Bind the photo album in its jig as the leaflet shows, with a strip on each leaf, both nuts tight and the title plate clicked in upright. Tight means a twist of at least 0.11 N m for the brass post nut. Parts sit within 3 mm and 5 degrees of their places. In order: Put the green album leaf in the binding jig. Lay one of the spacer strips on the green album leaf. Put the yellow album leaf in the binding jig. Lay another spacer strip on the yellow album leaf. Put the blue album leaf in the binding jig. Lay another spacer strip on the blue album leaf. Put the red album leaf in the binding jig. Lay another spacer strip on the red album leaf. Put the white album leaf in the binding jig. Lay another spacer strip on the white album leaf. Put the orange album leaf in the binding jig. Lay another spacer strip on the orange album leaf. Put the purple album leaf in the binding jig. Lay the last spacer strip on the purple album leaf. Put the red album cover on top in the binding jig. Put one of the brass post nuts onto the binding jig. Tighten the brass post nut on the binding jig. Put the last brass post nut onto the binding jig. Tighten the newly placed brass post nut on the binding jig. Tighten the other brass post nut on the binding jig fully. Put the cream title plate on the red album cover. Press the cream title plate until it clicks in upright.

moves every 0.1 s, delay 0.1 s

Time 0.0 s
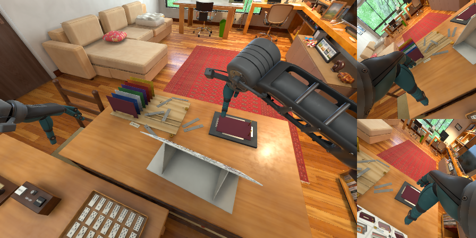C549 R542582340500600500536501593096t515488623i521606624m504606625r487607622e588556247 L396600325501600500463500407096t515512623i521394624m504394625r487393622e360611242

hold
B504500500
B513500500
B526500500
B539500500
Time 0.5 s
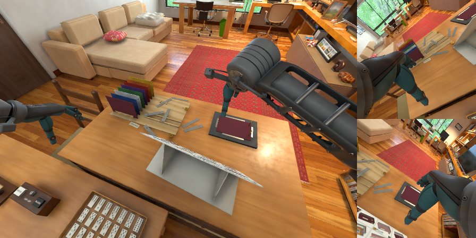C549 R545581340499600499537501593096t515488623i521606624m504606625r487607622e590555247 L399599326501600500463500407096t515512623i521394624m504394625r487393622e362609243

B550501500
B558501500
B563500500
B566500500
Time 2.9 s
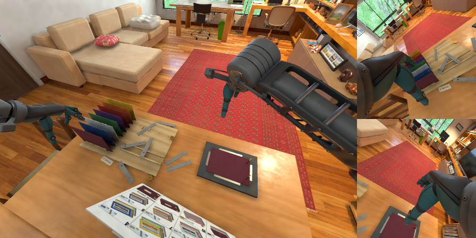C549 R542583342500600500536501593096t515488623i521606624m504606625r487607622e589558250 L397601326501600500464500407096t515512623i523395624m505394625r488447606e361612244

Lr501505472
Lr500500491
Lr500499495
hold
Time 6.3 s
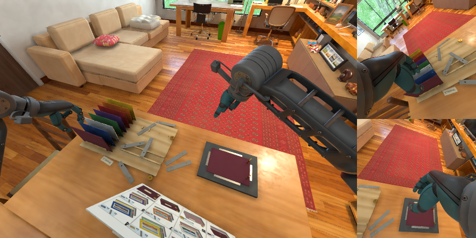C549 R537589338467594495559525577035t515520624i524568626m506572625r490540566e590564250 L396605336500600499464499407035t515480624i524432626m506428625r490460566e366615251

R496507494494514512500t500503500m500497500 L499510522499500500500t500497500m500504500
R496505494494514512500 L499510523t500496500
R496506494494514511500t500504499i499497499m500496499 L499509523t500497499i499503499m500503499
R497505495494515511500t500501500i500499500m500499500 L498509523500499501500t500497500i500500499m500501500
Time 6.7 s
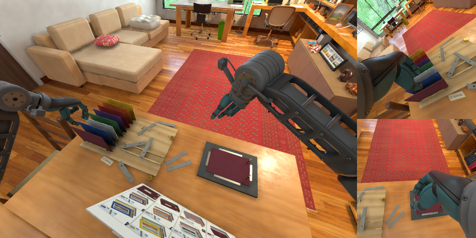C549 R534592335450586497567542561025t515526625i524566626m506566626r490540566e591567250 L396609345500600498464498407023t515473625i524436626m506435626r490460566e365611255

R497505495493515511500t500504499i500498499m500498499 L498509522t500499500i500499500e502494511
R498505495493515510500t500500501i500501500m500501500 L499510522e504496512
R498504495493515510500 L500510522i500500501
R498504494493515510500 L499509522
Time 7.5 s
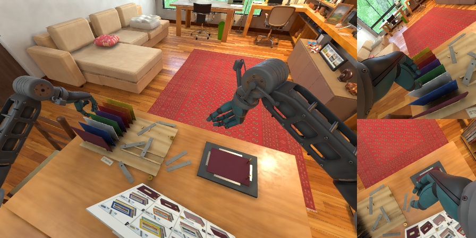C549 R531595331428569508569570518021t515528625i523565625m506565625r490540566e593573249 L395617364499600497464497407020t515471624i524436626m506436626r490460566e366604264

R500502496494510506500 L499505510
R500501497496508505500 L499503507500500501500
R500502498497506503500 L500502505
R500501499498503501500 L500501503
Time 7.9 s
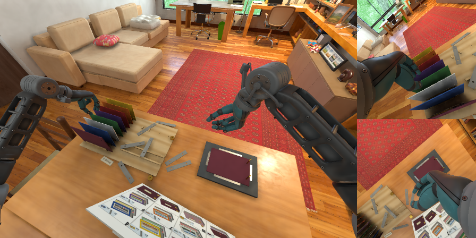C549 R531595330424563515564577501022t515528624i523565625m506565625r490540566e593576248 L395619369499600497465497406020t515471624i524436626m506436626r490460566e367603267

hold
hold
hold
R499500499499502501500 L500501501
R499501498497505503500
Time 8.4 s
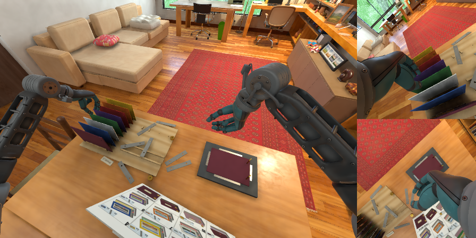C549 R531596330424562516563578498022t515528624i523565625m506565625r490540566e593576248 L395619369499600497465496406020t515471624i524436626m506436626r490460566e368603268

R500501498496507504500 L500501502
R500501497495509505500 L500501503
R500501496493512506500 L500502504
R500502496491514507500 L500501504
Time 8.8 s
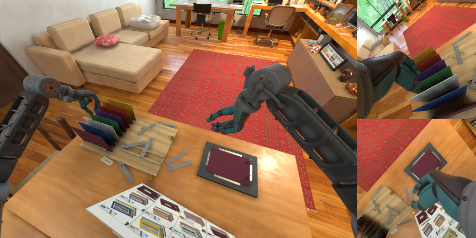C549 R531596329422559520558580488022t515528624i523565625m506565625r490540566e594577248 L395620370499600497465496406020t515471624i524436626m506436626r490460566e368603269

R500502496490515507500 L500501503
R500502495490515507500
R500502495490515507500
R501502495490515506500
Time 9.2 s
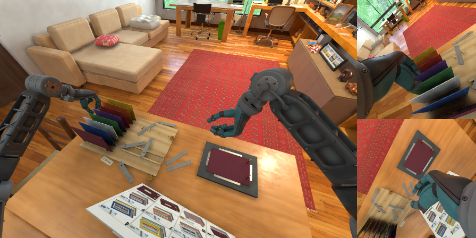C549 R530596328422555529545582466022t515528624i523565625m506565625r490540566e595579247 L395620372499600497465496406020t515471624i524436626m506436626r490460566e369603269

R501502495489515506500
R500501495489515506500
R501501495489515506500
R501500495489515506500
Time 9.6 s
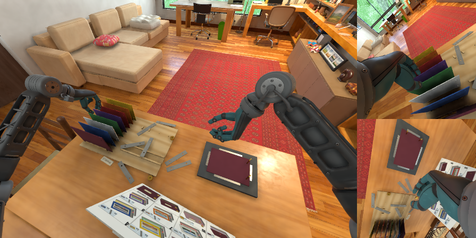C549 R531597326424553538528579445022t515528624i523565625m506565625r490540566e596581246 L395620372499600497465496406020t515471624i524436626m506436626r490460566e369603269

R501500495488514506500
R501501495488514506500
R501501495488514506500
R501500495488514505500
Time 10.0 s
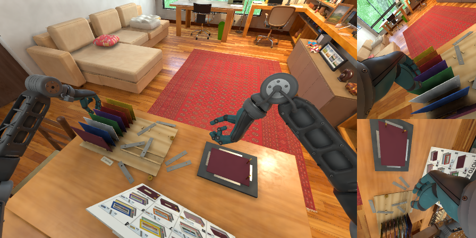C549 R531597324429554544508569428022t515528624i523565625m506565625r490540566e597583245 L395620372499600497465496406020t515471624i524436626m506436626r490460566e368603269

R500499495488514505500
R501499495488514505500
R501499495487513505500
R501499495487513505500
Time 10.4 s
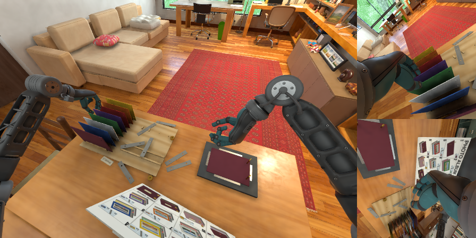C549 R532597322434557549487555418022t515528624i523565625m506565625r490540566e598585244 L395620372499600497465496406020t515471624i524436626m506436626r490460566e369603269

R501499495487513505500
R501499495487513505500
R501498496488512505500
R501498496489510504500
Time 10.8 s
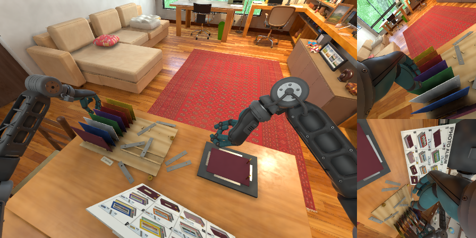C549 R533597320440562549468538413022t515528624i523565625m506565625r490540566e599586243 L395620371499600497465496406020t515471624i524436626m506436626r490460566e369603269

R501499497492507503500
R500500499496504502500
hold
hold
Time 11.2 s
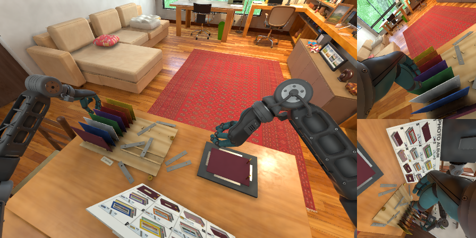C549 R533597319442566548457526414022t515528624i523565625m506565625r490540566e600587242 L395620371499600497465496406020t515471624i524436626m506436626r490460566e369603269

hold
L500504500
L501508501499500500500
L502516502
L502521502498501499500
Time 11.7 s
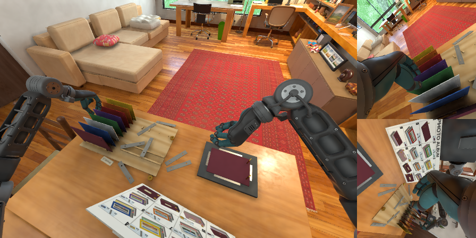C549 R533597319442565549456525414022t515528624i523565625m506565625r490540566e600587242 L395622372499600496465496406020t515471624i524436626m506436626r490460566e369603269

L502524501
L501522501
L501519500499500500500
L500515499t500495500i500506500m500505500
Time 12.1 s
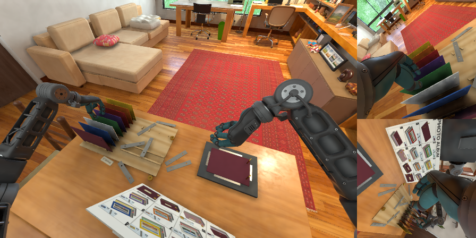C549 R533596319442565549456525414022t515528624i523565625m506565625r490540566e600587242 L396631372500600494464494407020t515471624i524436626m506436626r490460566e370607269

L500510499
R500500500499500500500 L500507499t500495500i500507499m501505500
L500503500t500495500i500507499m501505500
Lt500496500i500506500m500505500
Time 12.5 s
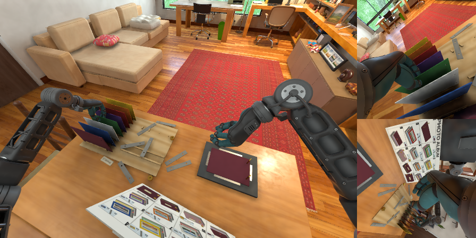C549 R533597319442566548457525414022t515528624i523565625m506565625r490540566e600587242 L396636372499600493464494407010t515466624i524442626m506441625r490460566e370608268

Lt500495500i500505500m500505500
Lt500495500i500504500m500505500
Lt500497500i500502500
Lt500494497i499504498m500502498
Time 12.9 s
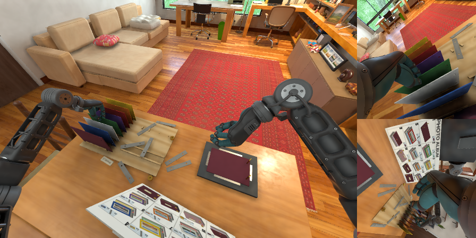C549 R533596319442566548457525413022t515528624i523565625m506565625r490540566e600587242 L396636372500600493464494407000t515462625i524448626m507447626r490460566e370608268

Lt501487495i498507497m499504497r500500497
Lt502482492i497508496m499507495
R499500500 Lt502483494r500500497
R495502500501501500500 L500497500i498509497r500500497
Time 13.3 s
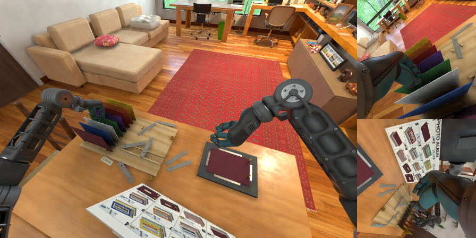C549 R533596319442566548457525413022t515528624i523565625m506565625r490540566e600587242 L396636372499600493464494407000t515461624i524449625m506448625r490459564e370608268

R489506499503503501500 L500494501m499507497
R478512499505505503500 L500486501r500500497
R468517499506507505500 L500479501
R458522499508508506500 L500469502r500499497
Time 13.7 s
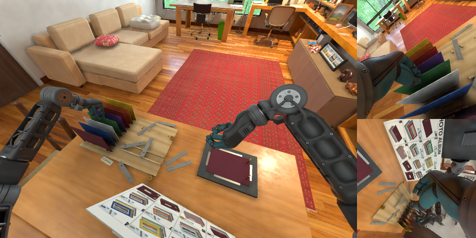C549 R528599319443563553453527416022t515528624i523565625m506565625r490540566e600590241 L396633372500600493464494407000t515461624i524449626m506448625r490459560e370608269

R452525499509510506500 L499460502
R450527499510511507500 L499453503
R449527499510511507500 L500451503r500499498
R449527499510510507500e487528497 L504451500501501500500
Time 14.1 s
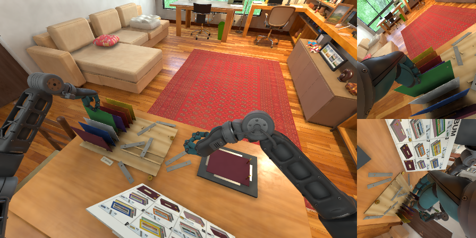C549 R510608319447551567439532427022t515528624i523565625m506565625r490540566e599600239 L396618373499600494464494407000t515461624i524449626m506448625r490458558e371602273

R449527498511510507500e484528499 L510452497503504500500
R449528498511511507500e481527500 L519457492506507500500
R449527498510511507500 L528463486508510499500
R453524498509509506500 L538472481509513499500
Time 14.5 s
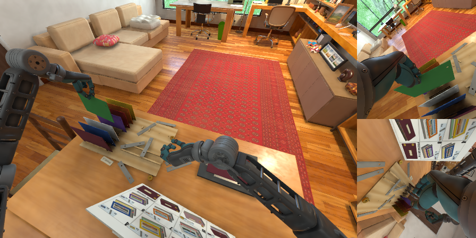C549 R489619319454535581426535443022t515528624i523565625m506565625r490540566e593611238 L401598372499600498459498409000t515461624i524449626m506448625r490458556e372596278

R460520498508508505500 L544481478511515499500
R472514499506506504500 L548493476512516499500
R483509499504503502500 L549503475511516498500
R493505500502502501500 L548513475511517498500
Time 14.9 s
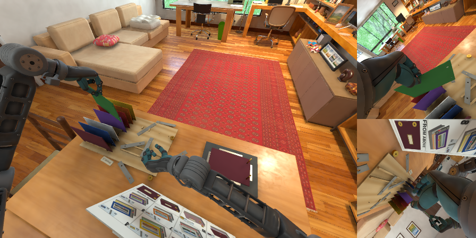C549 R473627319462523590417534456022t515528624i523565625m506565625r490540566e582621238 L418589364501599514442512420000t515461624i524449626m506448625r490458556e371599275

L546521477511517499500
R500501500500500500500 L542530478511516499500
L538534480511515498500
L531535483510514498500
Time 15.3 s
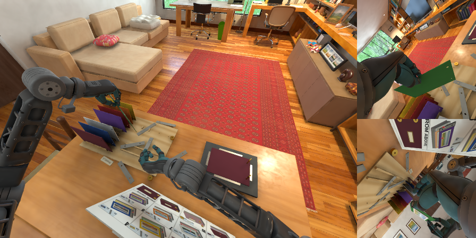C549 R471628319463521590416534458022t515528624i523565625m506565625r490540566e580623238 L437597355507595530425525438000t515461624i524449626m506448625r490458556e373611270

L525532486509512499500
L517524491506509500500
L510515495503505500500
L504507498502502499500
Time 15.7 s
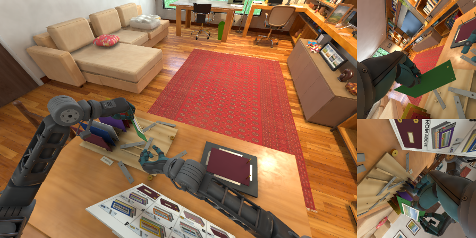C549 R471628319463521590416534457022t515528624i523565625m506565625r490540566e580623238 L448609349515591540417533455000t515461624i524449626m506448625r490458556e376622261

L501502499501501499500
hold
hold
R497501503500500501500
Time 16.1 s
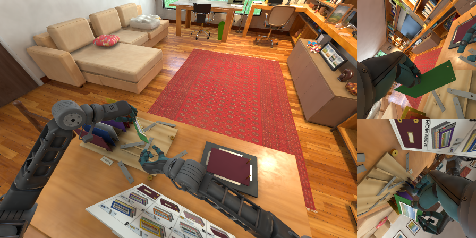C549 R471628319463521590416534458022t515528624i523565625m506565625r490540566e580623238 L449611348516590541416535458000t515461624i524449626m506448625r490458556e376624260

R495503507499501503500
R490506514498501505500
R487508519498501506500
R486508521498501506500
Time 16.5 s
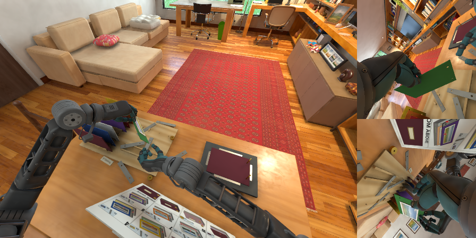C549 R469629322463521590414530458022t515528624i523565625m506565625r490540566e577623239 L449611348516590541416534458000t515461624i524449626m506448625r490458556e376624260

R488507520498501505500 Li497509496r500499500
R491506518e488493510
R494504515t500504500i500496500m500496500
R496502511
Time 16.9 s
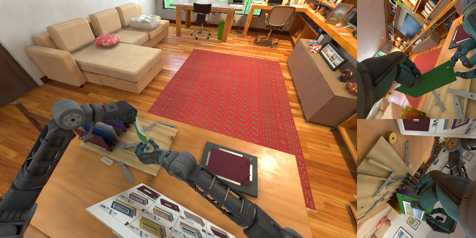C549 R463632330462521590412523458022t515528624i523565625m506565625r490540566e571622242 L449611348516590541416534458000t515461624i524450625m506448625r490457556e376624260

R497502506i500496500m500496500
Rt500503500i500496500m500496500 L500500500
Rt500503500i500496500m500496500
Rt500503500i500496500m500496500
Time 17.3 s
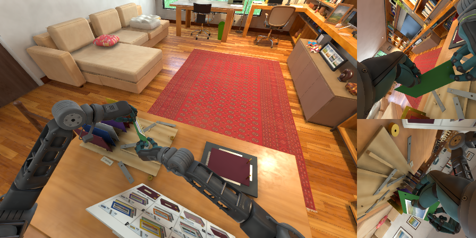C549 R462633334462521590412523458013t515532624i523560625m506560625r490540566e569621244 L449611349516590541416534458000t515461624i524450625m506448625r490457556e376624260

Rt500503500i500496500m500496500
Rt500503500i500496500m500496500
Rt500503500i500495500m500495500
Rt500504500i500495500m500495500
